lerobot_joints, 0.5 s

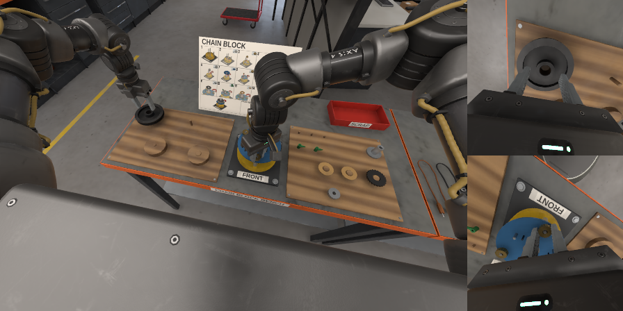R joints 102 0 -106 109 -71 6 157, 418 -9 103, 0 0 -100, -66 75 0, 24. L joints 100 41 -128 59 -67 22 -72, 599 507 74, 0 0 -100, -3 -100 0, 58. Torso joints 795. Base. Camera 117 13 588, 51 10 -86, 19 -98 0
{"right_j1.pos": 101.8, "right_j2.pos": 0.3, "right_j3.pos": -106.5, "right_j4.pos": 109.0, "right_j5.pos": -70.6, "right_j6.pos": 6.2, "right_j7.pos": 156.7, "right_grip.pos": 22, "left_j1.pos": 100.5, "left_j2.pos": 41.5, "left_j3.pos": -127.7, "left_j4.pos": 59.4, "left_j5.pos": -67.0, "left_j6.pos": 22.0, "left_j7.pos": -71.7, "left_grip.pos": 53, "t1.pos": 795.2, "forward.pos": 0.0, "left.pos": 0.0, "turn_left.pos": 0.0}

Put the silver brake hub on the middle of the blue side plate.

{"right_j1.pos": 102.2, "right_j2.pos": 0.5, "right_j3.pos": -106.1, "right_j4.pos": 109.4, "right_j5.pos": -70.8, "right_j6.pos": 6.5, "right_j7.pos": 157.0, "right_grip.pos": 33, "left_j1.pos": 100.5, "left_j2.pos": 41.5, "left_j3.pos": -127.7, "left_j4.pos": 59.5, "left_j5.pos": -67.0, "left_j6.pos": 22.0, "left_j7.pos": -71.7, "left_grip.pos": 53, "t1.pos": 795.2, "forward.pos": 0.0, "left.pos": 0.0, "turn_left.pos": 0.0}
